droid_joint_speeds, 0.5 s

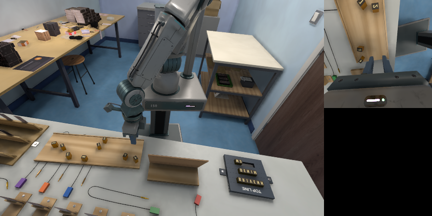R joints -18 31 -49 130 41 36 38, 406 -149 870, 0 0 -100, -99 17 0, 25. Torso joints 495. Base. Camera 793 -91 1381, -74 8 -66, 6 100 6

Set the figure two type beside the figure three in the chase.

[0.62, 0.15, 0.10, -0.22, 0.02, 0.07, -0.48, 0.77, 0.000, 0.000, 0.000, 0.000]
